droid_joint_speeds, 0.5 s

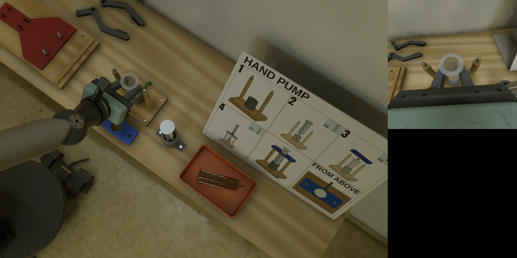R joints 74 33 42 111 76 13 -116, 574 -307 123, 79 1 -62, 1 -100 0, 30. Torso joints 425. Camera 399 -632 1027, 19 14 -97, 59 -81 0

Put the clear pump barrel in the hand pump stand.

[0.02, 0.02, 0.03, 0.01, 0.03, -0.03, -0.06, 0.60, 0.000]
